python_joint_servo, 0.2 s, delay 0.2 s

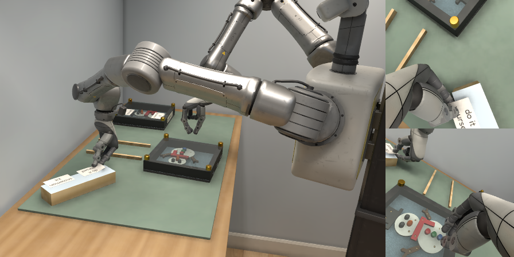R joints 128 41 -130 121 -122 40 -65, 540 -98 120, 0 0 -100, 99 11 0, 5, tips 17 40 134, 25 61 135, 7 62 136, -11 43 72. L joints 98 33 -125 53 -54 65 117, 715 216 54, 0 71 -70, -1 70 71, 0, tips 17 -41 134, 18 -56 135, 7 -47 73, -11 -43 65. Torso joints 653. Base. Camera -94 1113 635, 43 -83 -35, -87 -48 6
right.servo_j([2.233, 0.716, -2.277, 2.110, -2.127, 0.692, -1.127])
right.gripper.move(0.005)
right.move_thumb(0.017, 0.040, 0.134)
right.move_index(0.025, 0.061, 0.135)
right.move_middle(0.007, 0.062, 0.136)
right.move_ring(-0.011, 0.043, 0.072)
left.servo_j([1.710, 0.579, -2.184, 0.918, -0.946, 1.134, 2.035])
left.gripper.move(0.000)
left.move_thumb(0.017, -0.041, 0.134)
left.move_index(0.018, -0.056, 0.135)
left.move_middle(0.007, -0.047, 0.073)
left.move_ring(-0.011, -0.043, 0.065)
torso.move(0.653)
base.move(0.000, 0.000, 0.000)

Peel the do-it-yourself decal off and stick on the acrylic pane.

right.move_index(0.025, 0.061, 0.136)
left.servo_j([1.718, 0.587, -2.181, 0.923, -0.944, 1.140, 2.033])
left.move_thumb(0.018, -0.052, 0.131)
left.move_index(0.019, -0.051, 0.133)
left.move_middle(0.007, -0.047, 0.069)
left.move_ring(-0.011, -0.045, 0.061)
